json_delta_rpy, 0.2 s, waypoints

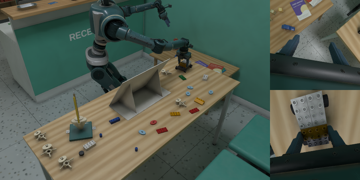R 608 -166 52, 15 11 -98, 61 -79 0, 63. L 616 261 237, 49 -20 -85, -37 -93 1, 78. Base. Camera -155 -1690 1006, 18 78 -59, 97 -23 0

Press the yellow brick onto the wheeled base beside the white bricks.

{"right": {"position": {"x": -2.6, "y": -2.6, "z": -25.0}, "rotation": {"roll": 0.5, "pitch": 1.9, "yaw": 0.0}, "grip": 0.48}, "left": {"position": {"x": 1.6, "y": -0.4, "z": -1.5}, "rotation": {"roll": 0.0, "pitch": 0.3, "yaw": 0.0}}, "base": {"forward": 0.1, "left": 0.0, "turn_left": 0.0}}
